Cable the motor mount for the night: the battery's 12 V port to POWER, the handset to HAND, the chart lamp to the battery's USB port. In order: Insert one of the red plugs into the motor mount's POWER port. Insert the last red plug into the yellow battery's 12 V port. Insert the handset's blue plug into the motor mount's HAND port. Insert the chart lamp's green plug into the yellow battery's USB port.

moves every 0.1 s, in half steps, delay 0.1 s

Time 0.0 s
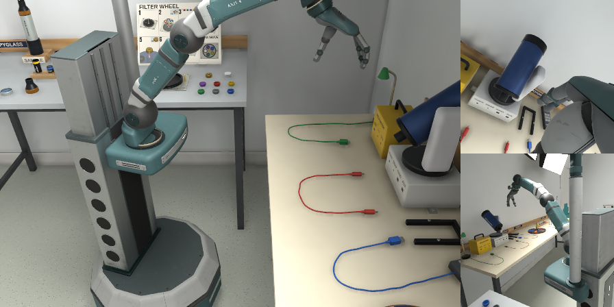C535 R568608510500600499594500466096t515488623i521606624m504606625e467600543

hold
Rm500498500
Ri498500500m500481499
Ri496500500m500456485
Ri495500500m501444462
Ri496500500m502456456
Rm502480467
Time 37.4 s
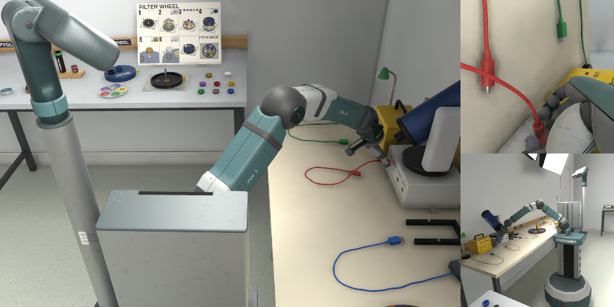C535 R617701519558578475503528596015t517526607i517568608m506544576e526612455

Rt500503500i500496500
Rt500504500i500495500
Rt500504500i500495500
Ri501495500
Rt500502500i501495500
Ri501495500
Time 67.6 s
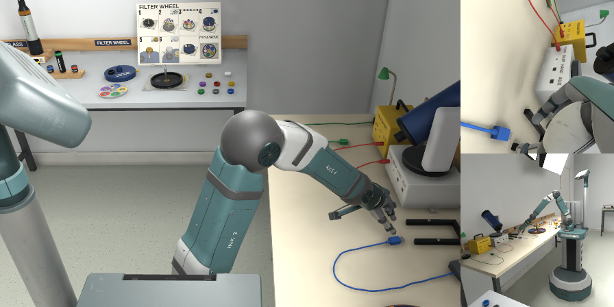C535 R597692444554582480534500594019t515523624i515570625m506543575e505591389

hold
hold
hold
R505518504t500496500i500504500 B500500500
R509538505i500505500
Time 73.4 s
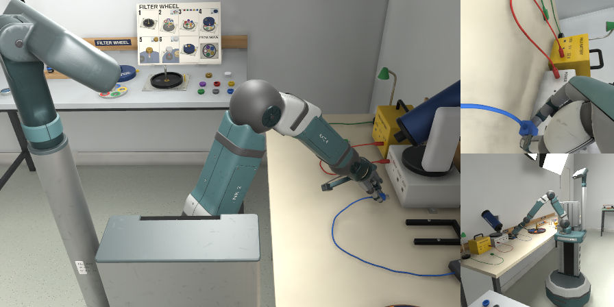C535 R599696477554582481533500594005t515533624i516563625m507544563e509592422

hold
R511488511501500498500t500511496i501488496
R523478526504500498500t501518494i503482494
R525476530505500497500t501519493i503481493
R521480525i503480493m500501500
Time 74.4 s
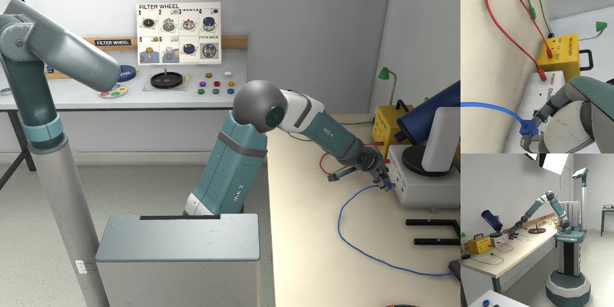C535 R604691483556581484533496594004t515535624i515563625m507545563e510593423

R507518539500494500500t501514496i503484495
R514526557500492500500t500512496i502486495
R516526561501492498500t500511496i502487496
R520520546500494497500i502488496
R521512525t500510497i502489497
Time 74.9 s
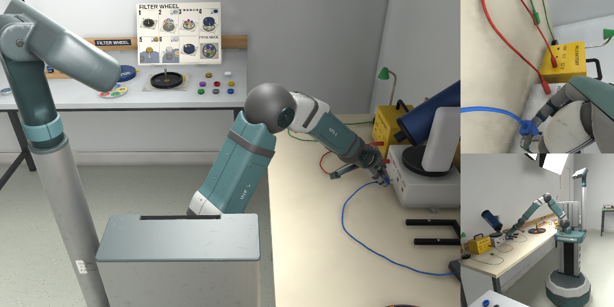C535 R608697495558581487527496596005t515534624i515563625m507545563e517599431

R513504510
R505500504501500498500
Rt500509498i501489497
Ri501490497
hold
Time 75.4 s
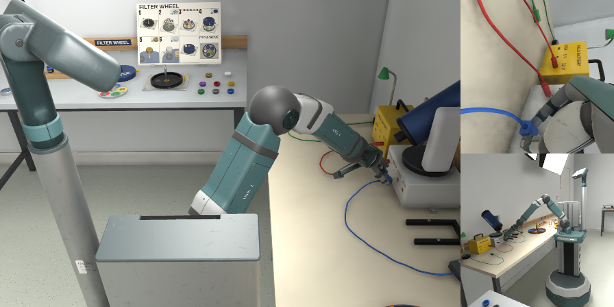C535 R610697496558580487527496596006t515533624i515563625m507545563e518601432

R502498497502502501500
R507496495503506502500
R508498496
R508500499502502501500
R507500501
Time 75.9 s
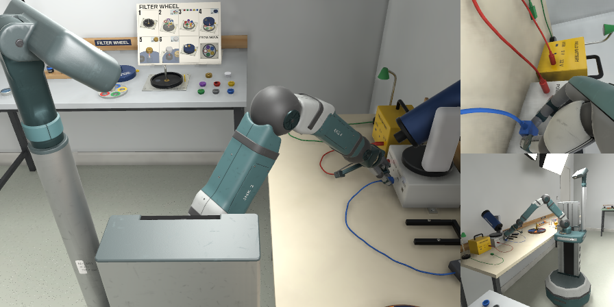C535 R611697496557581487529495595006t515533624i515563625m507545563e519601432

R507498501
R506498499
R504498498500500500500
hold
hold
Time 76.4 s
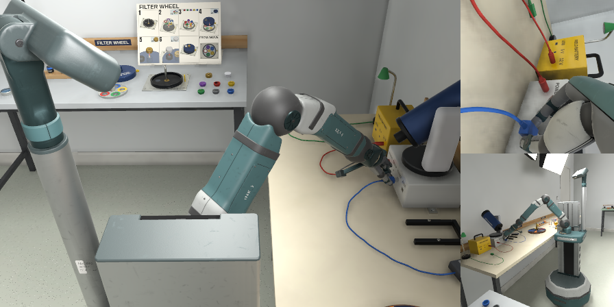C535 R612697496557581487530495595006t515533624i515563625m507545563e519601432

Rt500511496i502489496
R506498499t500514495i502486495
hold
R506496499
hold
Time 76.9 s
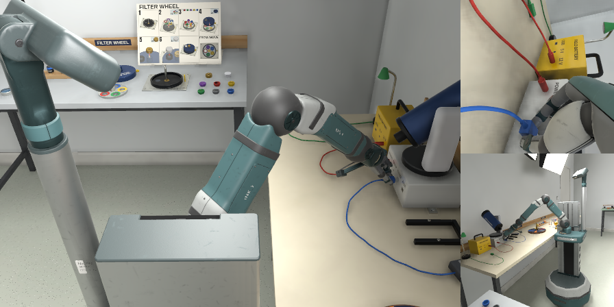C535 R612696496557581487530495595005t516534624i515562625m507545563e519601432

R504498498
hold
hold
R508500496498500499500t501521492i504479492
R512500494t501525490i504476490
R514502496498500499500i504475490
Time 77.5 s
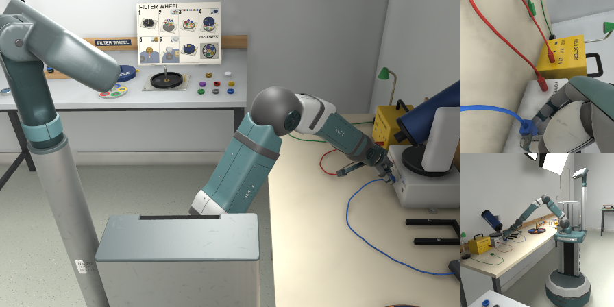C535 R613696496557581486530496595004t515535624i516562625m507545563e520601432

R515502497497500498500
hold
R508504496
Rt504524490i497477490
R505504497499500502500
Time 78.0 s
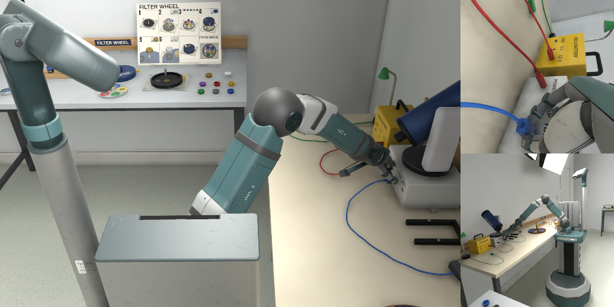C535 R614696495558580486529496596003t514535624i523560625m507545563e520602432

hold
R505504497t505524490
hold
R505504497502502501500
R507504498503504502500t506525490
R507502498503504502500
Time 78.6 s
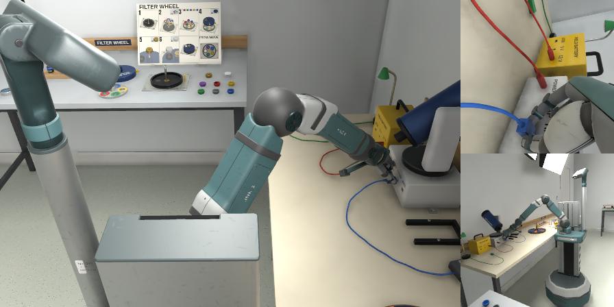C535 R614696495557581486530496595003t515535624i522561625m507545563e520602432

R507502498503504502500
R507504498503504502500t507525489i498476489
hold
hold
hold
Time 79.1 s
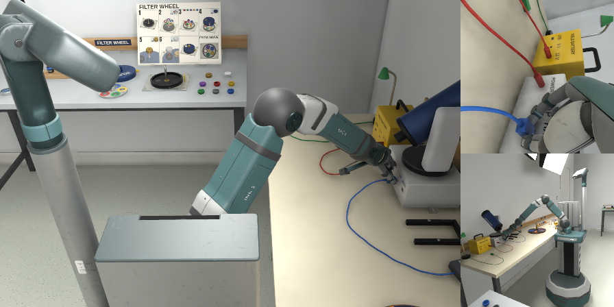C535 R615696495555582486533494594003t516535624i524560625m507545563e521602432

R507504498500502500500t508526489i497474488
R508504496501502498500t508527488i497474487
R512504494504502498500
R515502491504504498500i503475489
hold
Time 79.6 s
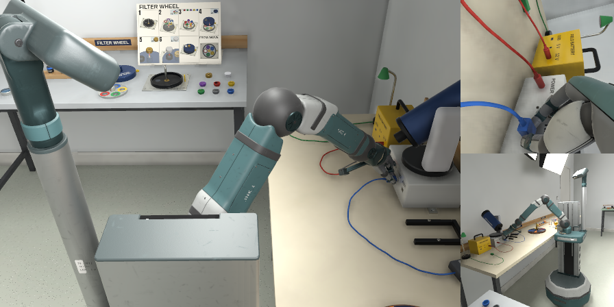C535 R614696496556582487533492594004t515535624i517561625m507545563e521602432

Rt503527488i505474488
R515502491
hold
R515502491502502497500t504531485i505470485
R512502492499498494500t504534483i505466483
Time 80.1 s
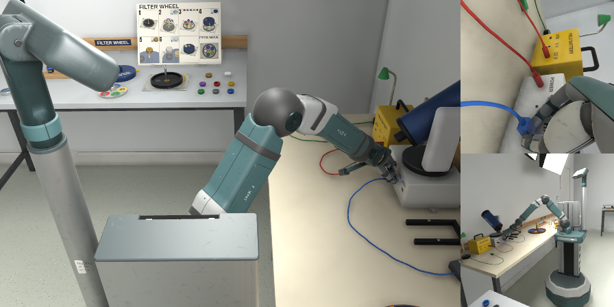C535 R615696496556582487534492594003t515535623i517562625m507545563e521602432

R513504490496496492500t505534482i506466482
R513504490495496491500i505465482
R513504490495496491500
R514502488498498493500
hold
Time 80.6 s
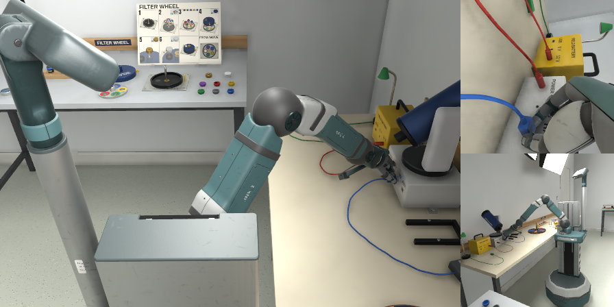C535 R615696495562578488528492596002t516537623i517563625m507545563e520602432

hold
R514504488498500496500
R514504488496498492500
R514504488497496490500
R514504488496498492500
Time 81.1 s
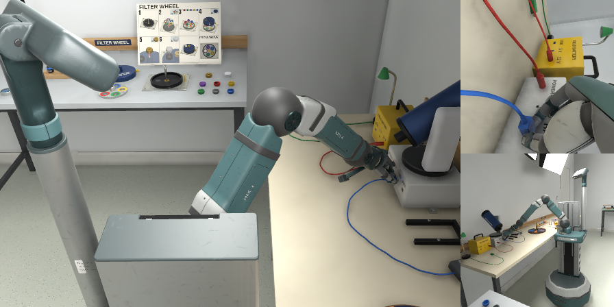C535 R615696495565575488526493596002t516537623i517563625m507545563e520602432

R514502488
R514502488500500497500
hold
hold
R517504488
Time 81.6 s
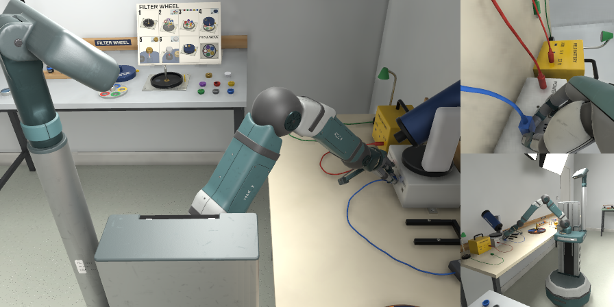C535 R615696495567573489524493597002t516537623i517563625m507545563e520602432

hold
R517500488
R518496486
R518500486
R518506486
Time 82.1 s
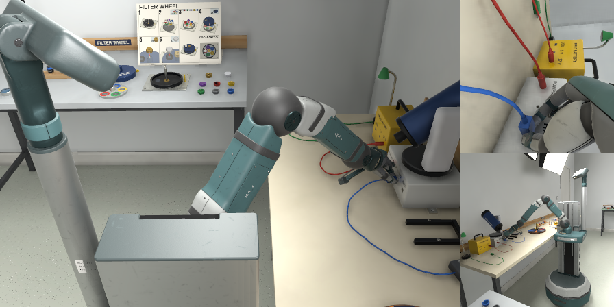C535 R615696495567573488524493597002t516537623i517563625m507545563e520602432

R518502486501502498500
R518498486
R521500486
R521504486
R520502485
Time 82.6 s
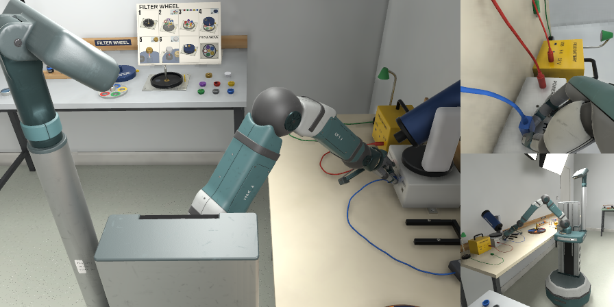C535 R615696495567573488524493597002t516537623i518563625m507545563e520602432

R520498485
hold
R520502485
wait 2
R522502485500504500500
R524502483
R526502483
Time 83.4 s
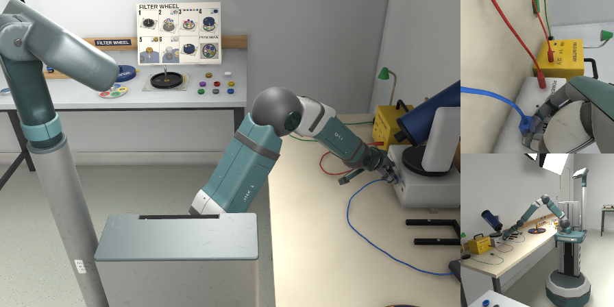C535 R615696495567573488524493597002t516537623i518563625m507545563e520602432

hold
R526502483
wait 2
R513502490500500497500t502518493i501480493
R501500498500498497500t499500500i500499500
R501500498t500498500i500502500
R502500497t500496500i501504500
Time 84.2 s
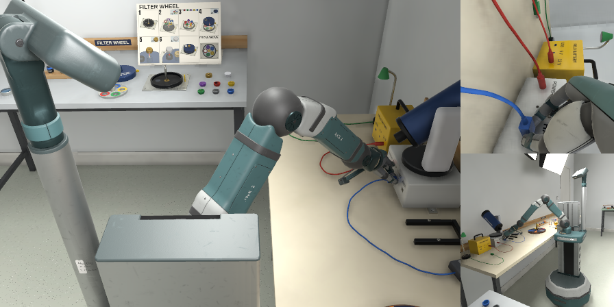C535 R615696495568573489523493597005t515535623i517564626m507545563e520601432

R502500497t500492500i500505500m500499503
R501500498500500500500t500490501i498506500m500499506
R496502502497496495500t500493501i498507500m500498507
R495504503494490488500i497507500m500499507
R493506502492488484500i498503500m500500505
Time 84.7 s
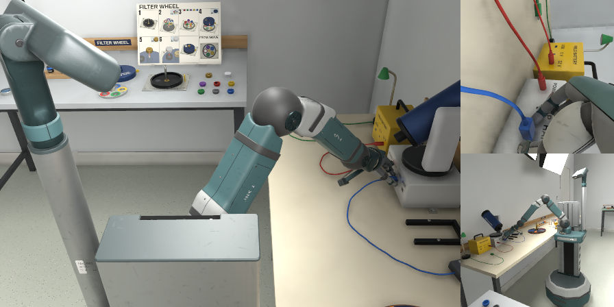C535 R614696496571570490520494598017t515525624i516572625m507543570e520601432

R492506501492488484500i499496500m500500504
R492506501492490484500
R493506502492490484500
R494506501492490484500
R494504501494492485500
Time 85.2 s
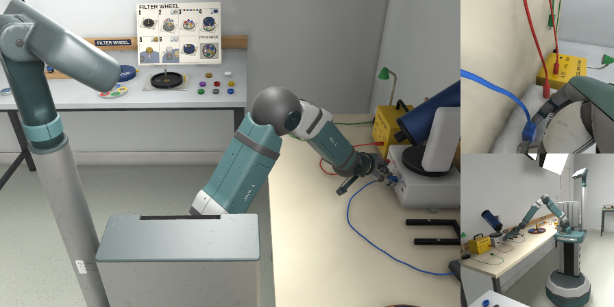C535 R613697496582557493510499600016t515525624i515569625m507543574e520602433

R496502502495494491500
hold
hold
hold
Rt500504500i500495500
hold
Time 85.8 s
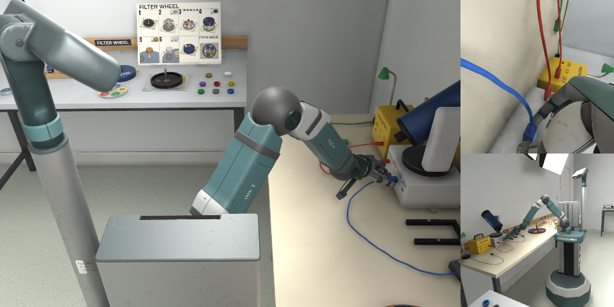C535 R612697497584554494507501600016t515525624i515569625m507543574e520602434

Rt500504500i500495500
Rt500504500i500495500
Rt500504500i500495500
Rt500499500i501495500
Ri501494500
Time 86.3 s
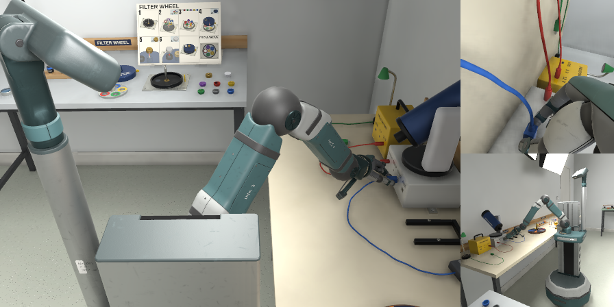C535 R612697497584554494507501600007t515530624i515561626m507543574e520602434

Rt500504499i501496499
Rt501514496i501490496m500500498
Rt502521494i503482492m500500497
Rt502521493i503481491
Rm500500497
Rm500500497
Rm500500497
Rm500500497
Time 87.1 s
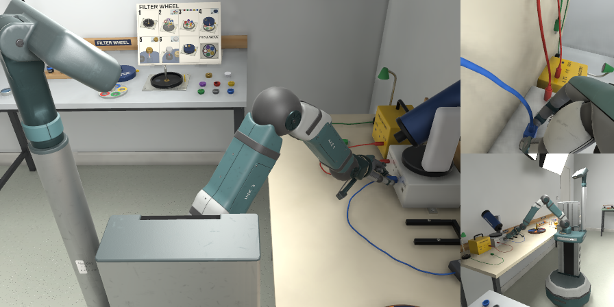C535 R612697497584554494507501600005t515531624i516558625m507544569e520602434

hold
Rm500500497
R499500502
Rm500500497
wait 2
R504500498t503530488i505472487m500501499
R510500497500502500500t504536483i507466481m500501499
R517500495t504537482
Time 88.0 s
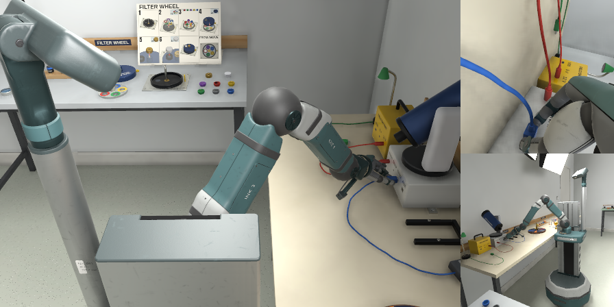C535 R612697497584554494507501600005t515531624i516558625m507544564e520602434

R521500496500502500500i507465480m500501499
R518500496
R515500497501502498500
hold
hold
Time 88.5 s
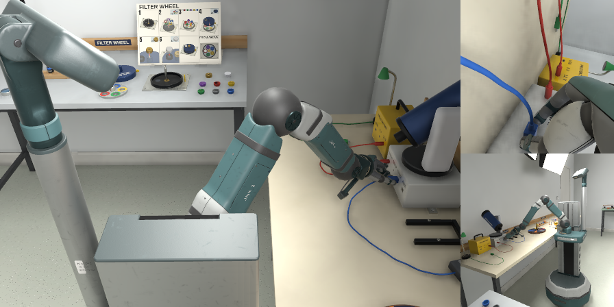C535 R613697496584554493508501600004t516533624i516558625m507545563e520603434

R510500497
R503500500500500500500
R499500502
R493500502500498500500
R493500502
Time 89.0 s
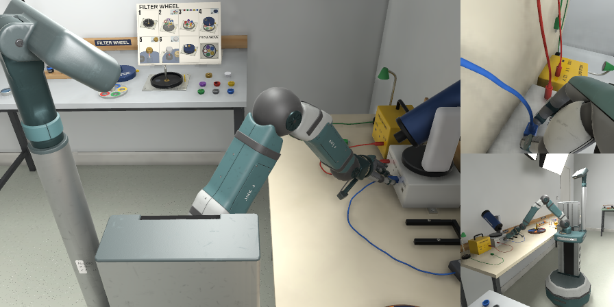C535 R613697496584554493507501600004t515532624i516558625m507545563e520602434

hold
R496498502
Rt506537482
R493498502t504529488i505472486
Rt501510497i502490497
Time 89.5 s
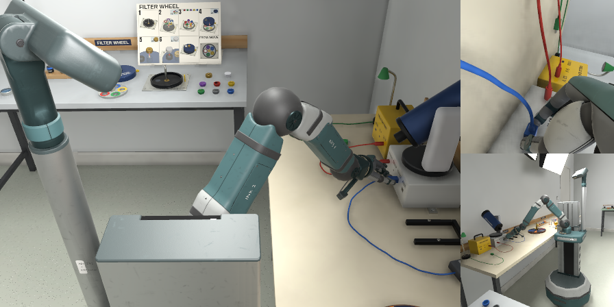C535 R613697497584554494507501600005t515532624i516558625m507545563e520602434

R494500501t500499500i500501500
Rt500497500i499503500
Rt500496500i499505500
R500498500t501492500i499512500m500498503
Rt501492500i499510500m500499504
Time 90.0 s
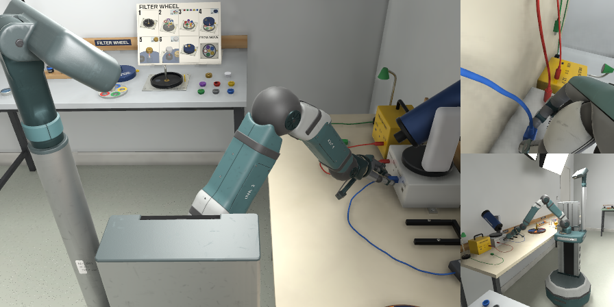C535 R612697497584554494507501600011t514527624i516562625m507545563e520602434

R501500498t501495500m499500506
Rt500499500i500502500m499500506
Rt500501500m499500506
R498496499m500500502
R492480501m500500502
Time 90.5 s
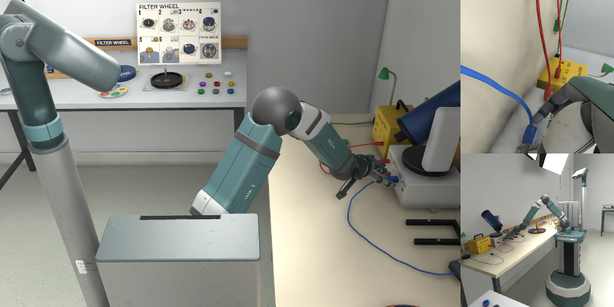C535 R612697497584554494507501600021t515522624i515571625m506544571e520602434

R482464506502498501500m500500502
R469460526501496508500
R459468549503496515500m500500502
R456484565504496521500
R457498571503496522500
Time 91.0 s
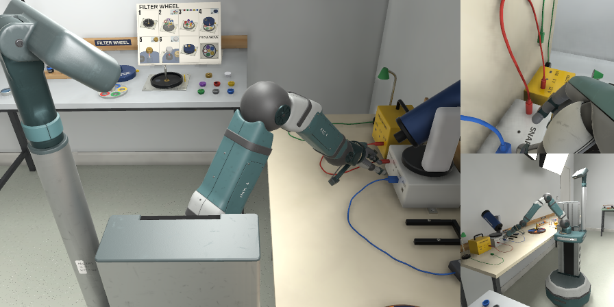C535 R604690506578562497504499600020t515522624i515571625m506544574e513598433

R467502558501498518500
R476502540500498513500
R488500521
hold
R498500503
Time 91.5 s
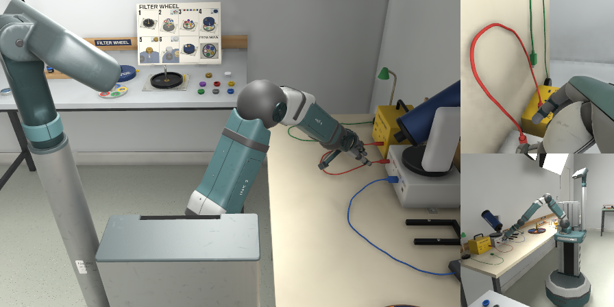C535 R599690515572569499503499600020t515522624i515571625m506544574e512599436

hold
B501500499
B510500493
B524500483
B535499474
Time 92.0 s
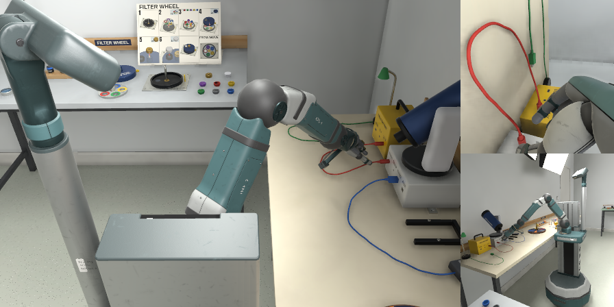C535 R600690515572569498504499600020t515522624i515571625m506544574e513599437

R502504501 B536499473
R502500497 B526500482
R498498499 B514500496
B515500509
B526500520
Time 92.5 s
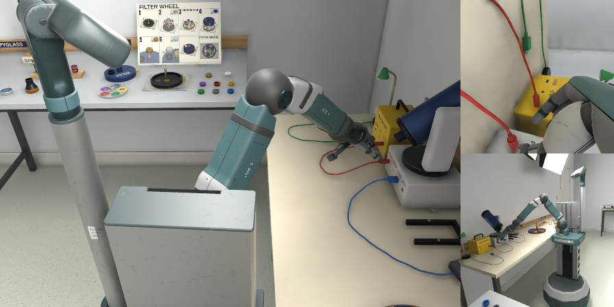C535 R608690523572569494509499600020t515522624i515571625m506544574e517599451

R501502506500500500500 B536501526
R500502503 B535501524
B522500515
R501498496
hold
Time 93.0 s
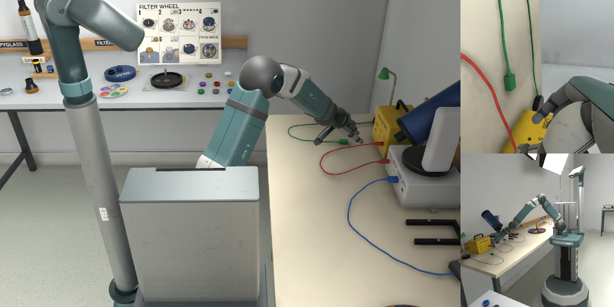C535 R600691546572569499503499600020t515522624i515571625m506544574e514599466

hold
hold
hold
hold
hold
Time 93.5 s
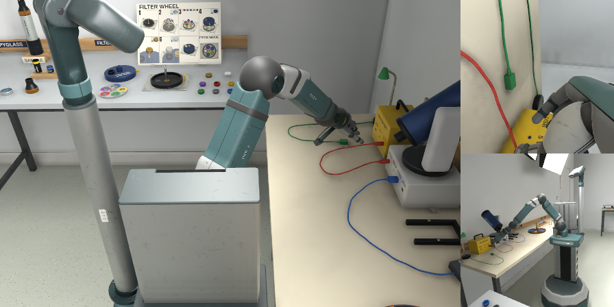C535 R601690545572569499503499600020t515522624i515571625m506544574e515599466

R490502520499500507500
R478502541500500513500
R466504562500500520500
R460506570500500523500
R465506561500500520500
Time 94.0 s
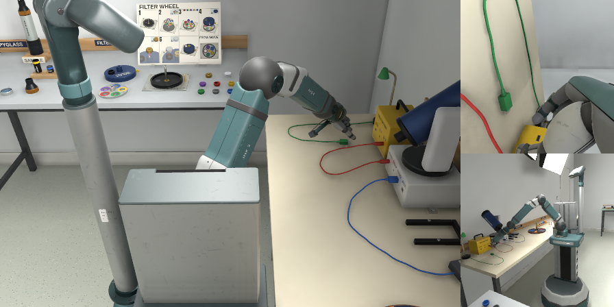C535 R595691554564577499503499600020t515522624i515571625m506544574e514601469

R473504545500500513500
R486500524499500507500
hold
hold
hold
